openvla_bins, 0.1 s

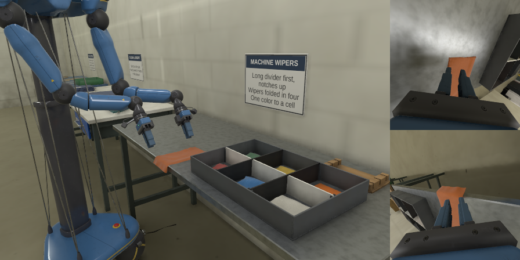R -210 68 1357, 39 89 -21, -41 38 83, 20. L -29 26 1467, 32 92 -24, 42 -37 -83, 20. Base. Camera 512, -5 -96 -29

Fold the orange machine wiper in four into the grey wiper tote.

127 125 129 127 128 127 54 127 125 129 127 128 127 54 128 128 128
